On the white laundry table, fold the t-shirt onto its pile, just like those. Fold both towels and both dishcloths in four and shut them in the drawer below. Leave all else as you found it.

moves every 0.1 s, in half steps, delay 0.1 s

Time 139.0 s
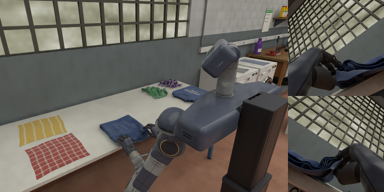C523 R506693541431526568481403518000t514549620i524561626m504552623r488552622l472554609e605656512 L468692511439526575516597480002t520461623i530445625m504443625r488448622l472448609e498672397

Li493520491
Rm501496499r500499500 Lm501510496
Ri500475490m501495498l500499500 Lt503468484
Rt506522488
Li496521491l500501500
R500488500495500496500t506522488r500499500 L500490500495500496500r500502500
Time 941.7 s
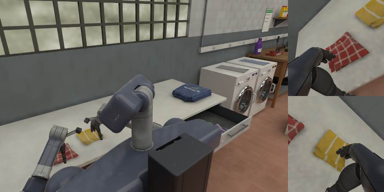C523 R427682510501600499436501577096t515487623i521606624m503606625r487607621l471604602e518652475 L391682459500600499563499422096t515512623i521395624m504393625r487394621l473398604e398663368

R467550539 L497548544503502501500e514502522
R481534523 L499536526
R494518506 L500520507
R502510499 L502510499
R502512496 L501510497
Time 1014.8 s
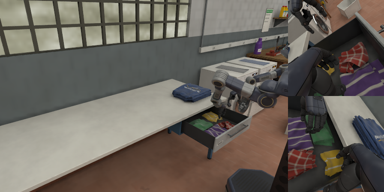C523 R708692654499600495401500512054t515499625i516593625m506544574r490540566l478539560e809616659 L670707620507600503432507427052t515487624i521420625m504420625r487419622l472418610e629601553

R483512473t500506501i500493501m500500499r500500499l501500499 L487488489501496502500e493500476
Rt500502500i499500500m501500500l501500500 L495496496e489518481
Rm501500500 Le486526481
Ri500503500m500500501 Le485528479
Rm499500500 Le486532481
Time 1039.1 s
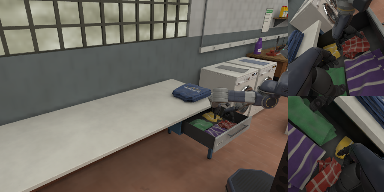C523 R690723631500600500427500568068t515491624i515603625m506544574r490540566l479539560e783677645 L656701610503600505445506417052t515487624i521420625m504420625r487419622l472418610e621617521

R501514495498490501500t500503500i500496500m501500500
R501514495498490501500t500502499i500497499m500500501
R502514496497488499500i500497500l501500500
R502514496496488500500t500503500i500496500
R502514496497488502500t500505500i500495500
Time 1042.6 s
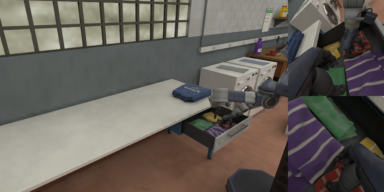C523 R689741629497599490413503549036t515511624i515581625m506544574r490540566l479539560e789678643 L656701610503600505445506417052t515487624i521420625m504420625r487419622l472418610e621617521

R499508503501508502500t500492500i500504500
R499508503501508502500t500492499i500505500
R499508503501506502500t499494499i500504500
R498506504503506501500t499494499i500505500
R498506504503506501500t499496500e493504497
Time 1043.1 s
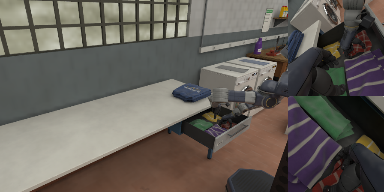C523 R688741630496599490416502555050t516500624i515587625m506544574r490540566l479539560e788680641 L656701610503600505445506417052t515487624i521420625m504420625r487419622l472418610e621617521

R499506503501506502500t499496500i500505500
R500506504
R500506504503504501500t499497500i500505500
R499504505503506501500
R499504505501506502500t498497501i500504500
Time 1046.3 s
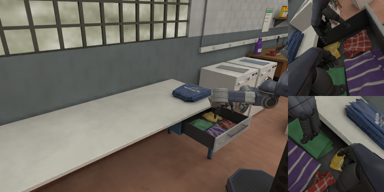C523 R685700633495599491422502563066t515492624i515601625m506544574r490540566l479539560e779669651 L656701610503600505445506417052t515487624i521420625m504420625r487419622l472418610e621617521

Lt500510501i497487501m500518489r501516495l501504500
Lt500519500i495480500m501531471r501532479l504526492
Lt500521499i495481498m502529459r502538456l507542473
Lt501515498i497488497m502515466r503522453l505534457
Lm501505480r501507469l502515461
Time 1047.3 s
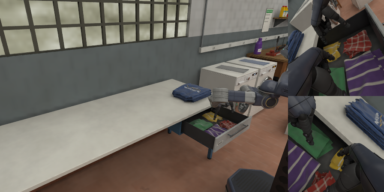C523 R686700634495600491422502562066t515492624i515601625m506544574r490540566l479539560e779669651 L656701611503600505445506417069t515511624i515398625m506456574r490460567l479461561e621617521

R561496547501488502500e586486495 L519498524498508501500t500494501i500506501
R562496549501488502500e586480492 L519498524498508501500t500486503i500513502m500500497r500500498l500500498
R561496547503488501500e581480486 L518498522500506500500t500497501i500502500m500500501r500500501l500501500
R559494546503490501500e574480483 L520500521500506500500t500490501i500507501m500500499r500500499l500500499
R549496538500492500500e558482483 L524504528501508502500t500504498i500495498m500500501r500500501l500500501
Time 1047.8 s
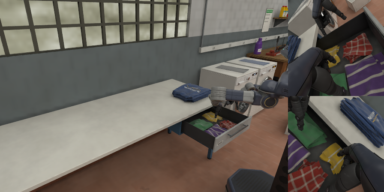C523 R703699647495600493415500553066t515492624i515601625m506544574r490540566l479539560e802666649 L661701617503600504439505421053t515500626i515408627m506457574r490460565l479461559e620618529

R538498528500492500500e544484487 L531508535501508502500t500499498i500498498
R533500524500494500500 L535510538500506500500t500503498i500497498m500500501r500500501
R532500525500494500500 L535512538498506501500t499498500i500503500
R532500525500494500500 L535510538498506501500t500495500i500506500
R533498524500494500500 L535510538500506500500t500495500i500506500
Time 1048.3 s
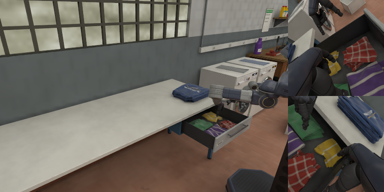C523 R713699656496600492412500548066t515492624i515601625m506544574r490540566l479539560e815662644 L670704627502600502434503425051t515499625i515409625m506456574r490460566l478461560e622620542

R533498524500494500500 L535510538500506500500i500505500
R532498525500494500500 L535510538501506502500t500493500i500506500
R533500524499494498500 L535510538501506502500t500496500i500506500
R533500524500494500500e523480491 L535510538500506500500t500492500i500505500
R531498523500494500500e522484489 L535510538500506500500t500496500i500505500
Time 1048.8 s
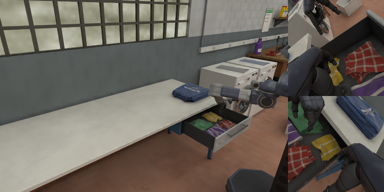C523 R722699663496600492409500542066t515492624i515601625m506544574r490540566l479539560e823659640 L679708638502600502430503429038t516490624i515418625m506456574r490460566l478461560e627623556

R530498522500496500500e517490490 L532512534501506502500t500493500i500505500
R519500512500498500500 L527522526t500497500i500505500
R505500501 L521534520500502500500t500497500i500505500
R499498498 L517540516t500497500i500504500
L517538516t500496500i500505500
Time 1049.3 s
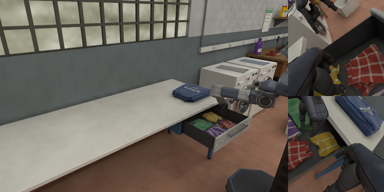C523 R727699667496600491408500540066t515492624i515601625m506544574r490540566l479539560e827656638 L687714647502600501427502432028t515484624i515426625m506456574r490460566l478461560e633629567

L518538515t500496500
L518540515t500495500i500504500
L519540516t500495500
L518538517t500495500i500504500
L517538516t500497500i500501500
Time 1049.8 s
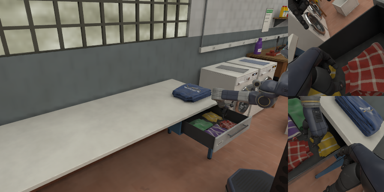C523 R727699667497600491408500540066t515492624i515601625m506544574r490540566l479539560e827656638 L692726652502600501427502432018t516477625i516431625m506456574r490460566l478461560e639638573

L517536513t500492498i501509498m500500499r500500499l501500499
L511522507t499498500i499501500m500500501r500500501l501500500
Lt500494499i500505499m500500499r500500499l500500499
Lt500503501i499497501m500500501r500500501l500500501
Lt500502500
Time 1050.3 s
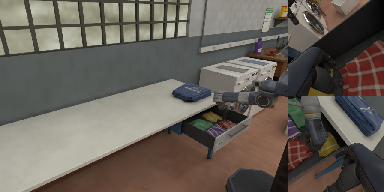C523 R727699667497600491408500540066t515492624i515601625m506544574r490540566l479539560e827656638 L695732654502600501427502432009t515470624i516436625m506457574r490460566l479461559e644644577

hold
hold
hold
R500498496
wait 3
L502518499496502505500t500498500i500503499m500500499r500500499l500500499
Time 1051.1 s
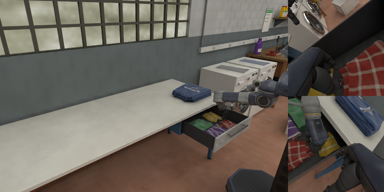C523 R727699667497600491408500540066t515492624i515601625m506544574r490540566l479539560e827656638 L694732654502600501427502432013t515473624i515434626m506457575r490460567l479461560e644644577

L502538499494504509500t501494499i501507498m500500498r500500498l500500498
L502540496t500499500i500502500m500500499r500500499l500500499
L501532497t500495499i500504499m500500499r500500499
L499522498500500500500t500492498i501508498m500500497r500500497l501500497
L499516498t499502501i499497501m500500501r500500501l500500501
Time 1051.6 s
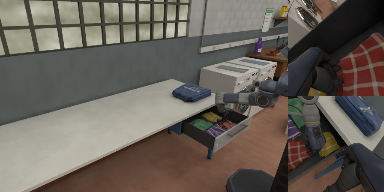C523 R727699667497600491408500540066t515492624i515601625m506544574r490540566l479539560e827656638 L695741654498600498426497433006t515468623i516439624m506457573r490460565l478461559e648648579

hold
Lt500507502i499491502r500500502l500500502
L500506496t500506501i499492501
Lt500507501
Li498492502
R499498498 Lt499508502i498491502
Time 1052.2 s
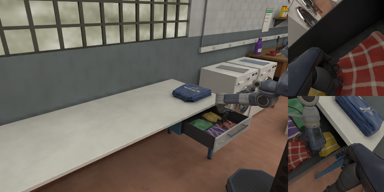C523 R727699667497600491408500540066t515492624i515601625m506544574r490540566l479539560e827656638 L694741655498600498426497433006t515469624i516438624m506457574r490460566l478461559e649650579

hold
Li499490502
Lt500506501
Lt500508501i499489502
L500506496498502501500t500509501i499488502
L499506494498506501500i498488502
L499506494498508501500t500508500i498486501
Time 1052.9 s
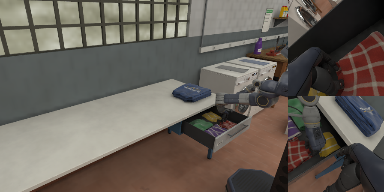C523 R727699667497600491408500540066t515492624i515601625m506544574r490540566l479539560e827656638 L694741655498600498425497434016t515477625i515434626m506457574r490460566l478461559e649649579

L496508493498506501500t500503500i499489501
L496508493500506500500t500504500i499487500
L496508493500506500500t500500499
L498508492498506501500i500489499
L498508492498506501500t500500499i500491499
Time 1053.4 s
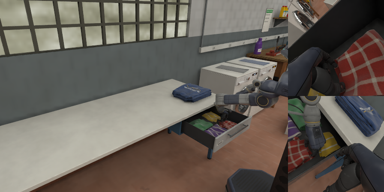C523 R727699667497600491408500540066t515492624i515601625m506544574r490540566l479539560e827656638 L693741654498600498421498438026t515481625i514423626m506457574r490460566l478461559e649651578

L496508493
L496506493499504503500t500499500i501492499
L496506493499504503500t500503501i501500501
L496506493500504500500t500500501i501502501
L496506493t500501500
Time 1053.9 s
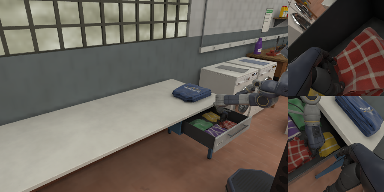C523 R727699667497600491408500540066t515492624i515601625m506544574r490540566l479539560e827656638 L692741653498600499419498441030t515481624i514417625m506457574r490460566l478461559e649652578

L493506492498504501500t500503500
L493506492t500506500
L493506492t500506500
L493506492499504503500t500508500i500501500
hold
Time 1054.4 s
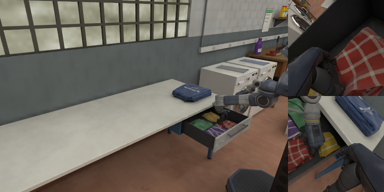C523 R727699667497600491408500540066t515492624i515601625m506544574r490540566l479539560e827656638 L691741653499600499418499443034t515486625i515417625m506457574r490460566l478461559e648652577

L496506493498502501500t500508499i500499500
L493506492498502501500i501499500
Lt501505500
Lt500499501
hold
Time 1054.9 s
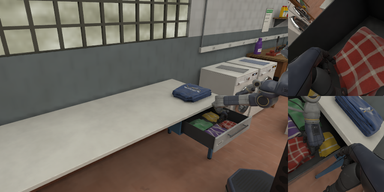C523 R727699667497600491408500540066t515492624i515601625m506544574r490540566l479539560e827656638 L690741652499600499417499444045t515495624i515413625m506457574r490460566l478461559e648653576

Lt500494500i501506500
Lt501490499i501511500m500500497r500499498l500500498
Lt501485499i501517500r500500497l501500497
Lt501487499m500500497r500500497
Lm500500497r500500497l501499497
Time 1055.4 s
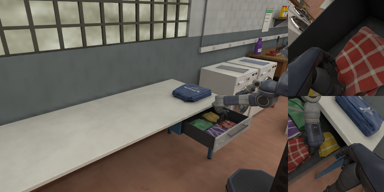C523 R727699667497600491408500540066t515492624i515601625m506544574r490540566l479539560e827656638 L690741652499600499417499444026t516481624i516425625m506457571r490460563l479461557e648653576

Lt500496500i500505500m500500497r500500497
Lm500500497r500500497l500500498
Li500502500m500500497r500499498l500499498
Lm500500499r500499500l500499500
Lm500500502r500499501l500500501
L499502494t500501500i500500501m500500503r499500502l500501503
L499496494t499501500m500500503r499500503
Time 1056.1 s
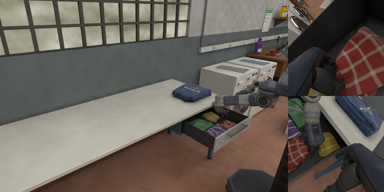C523 R727699667497600491408500540066t515492624i515601625m506544574r490540566l479539560e827656638 L690741652499600499417499444017t516476624i516431625m506457567r491459560l479459554e648653576

L500484496m500500503
L499468498r500500502l501500502
L499452498t500499500m500500502
L501440497t500508501i500492500m500500502r500500502l500500502e482468497
L501428497t500515501i500485500m500500502r500500502
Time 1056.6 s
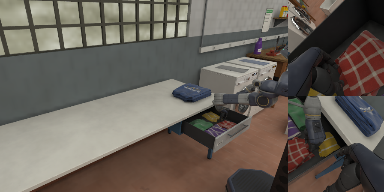C523 R727699667497600491408500540066t515492624i515601625m506544574r490540566l479539560e827656638 L690735652498600499417498445018t515476624i516430626m506457572r490459564l479460558e645648576

L499416498m500500502
L490420483499498498500
L471436459502490496500
L457446442504486495500
L453448435504486495500
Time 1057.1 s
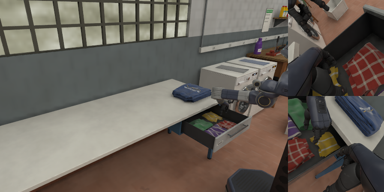C523 R727699667496600491408500540066t515492624i515601625m506544574r490540566l479539560e827656638 L687715648499600500419499442040t515491625i516416626m506457574r490459565l478460559e636634570

L453450435504484495500
L454450437503484493500
L454456437501484495500
L450466437501482497500
L447474436500482500500
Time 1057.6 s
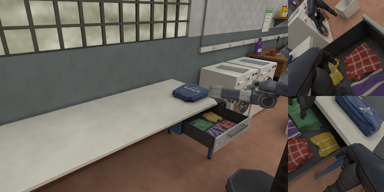C523 R727699667496600491408500540066t515492624i515601625m506544574r490540566l479539560e827656638 L674702631504600504429505430041t515492625i516416626m506457574r490459565l478460559e623622547

L446478435498482501500
L446478435498480501500e495474414
L446478435500480500500
L458482451500486500500
L481490476
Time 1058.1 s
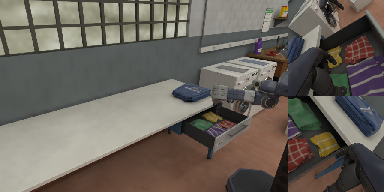C523 R727699667497600491408500540066t515492624i515601625m506544574r490540566l479539560e827656638 L659695613503600505443505418041t515492625i516416626m506457574r490459565l478460559e621614523

hold
hold
hold
hold
B499500500
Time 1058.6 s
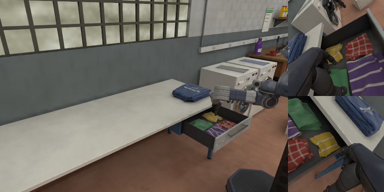C523 R727699667497600491408500540066t515492624i515601625m506544574r490540566l479539560e827656638 L657694611503600504445505417041t515492625i516416626m506457574r490459565l478460559e621613520

B490500500
B476500501
B462499501
B455499501
B456500501
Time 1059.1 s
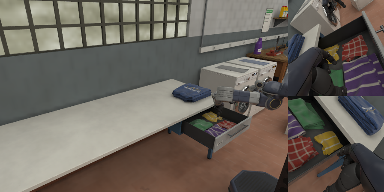C523 R732699660497600491408501540066t515492624i515601625m506544574r490540566l479539560e833656631 L662694604503600504445505416041t515492625i516416626m506457574r490459565l478460559e628612512

B467500501
B483500500
hold
hold
hold
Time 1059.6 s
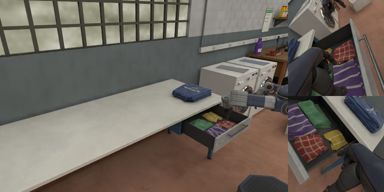C523 R742699647496600492408500540066t515492624i515601625m506544574r490540566l479539560e842656620 L672694591502600504445505416041t515492625i516416626m506457574r490459565l478460559e637613501

hold
hold
hold
hold
hold
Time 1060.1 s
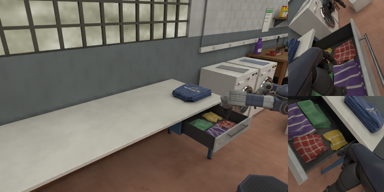C523 R742699648497600492408500540066t515492624i515601625m506544574r490540566l479539560e842656620 L672694592502600504445505416041t515492625i516416626m506457574r490459565l478460559e636613501

hold
R488496477505506504500t500502500i500498500 L490494487
R473494456510514508500t500505501i500495501l500500499 L478490476500498500500
R465492446512516512500t500517503i500483503m500500498r500500498l500500498 L476488472502496499500
R465492446512514512500t500504500i500495500m500500501r501500500l501500500 L476490472
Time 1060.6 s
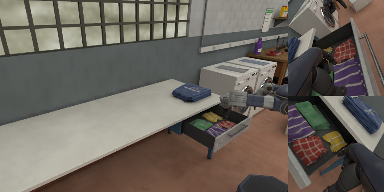C523 R738699644493600495410496544062t515494625i515599625m506544574r490540566l478539560e841659618 L669693590502600504446505416041t515492625i516416626m506457574r490459565l478460559e637613497

R467492450512514509500m500500501r500500501 L474490473500498500500
R467494450512516509500t500499498m500500501r500500501l500500501 L475490475500498500500
R467494450512516512500t500500499i500499499 L475490475500498500500
R467494450512514512500t500503500i500496500 L475490475502496499500
R467494450512514509500t500504500i500495500 L475490475
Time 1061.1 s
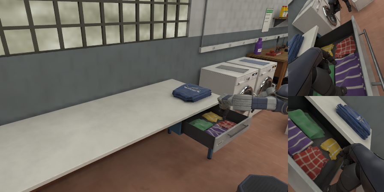C523 R728697630483598508419482556052t515501625i515593625m506544575r490540566l479539560e834674612 L662690583503600505448506415041t515492625i516416626m506457574r490459565l478460559e639613487

R467494450512516509500i500495500 L477490474500498500500
R467492450512516512500t500504500i500495500 L477490474500498500500
R468492452512516512500t500507500i500495500 L475488475500498500500
R468494452513516511500t500504500i500495500 L475488475500498500500
R470496450512514509500t500507500i500495500 L477490474500496500500
